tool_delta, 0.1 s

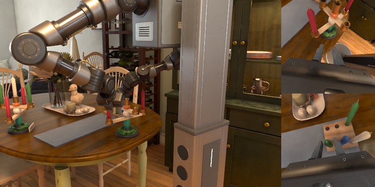R -156 416 1499, -49 78 39, 62 0 78, 35. L -117 340 1062, 15 76 63, 97 0 -23, 30. Base. Camera 525, 0 23 97, 100 0 0

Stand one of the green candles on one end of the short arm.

R500500500500500500474 B500500500
